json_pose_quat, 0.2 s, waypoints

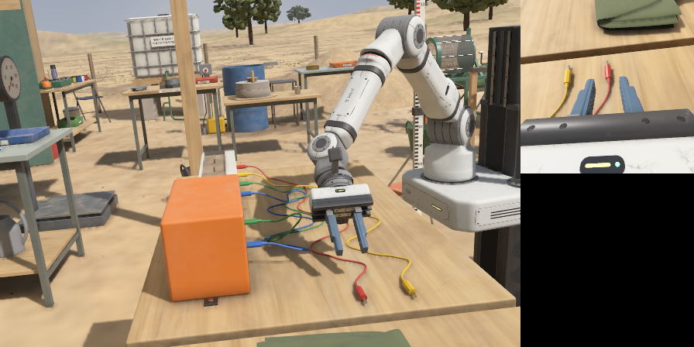R 595 517 64, 13 82 -55, 99 -17 -1, 33. Camera 898 1251 431, -19 -94 -27, -97 22 -8
{"arm": {"position": [0.595, 0.517, 0.064], "rotation": [0.307, -0.674, -0.568, -0.359], "gripper": 0.033}}

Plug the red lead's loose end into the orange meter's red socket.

{"arm": {"position": [0.598, 0.533, 0.054], "rotation": [0.310, -0.670, -0.573, -0.357]}}
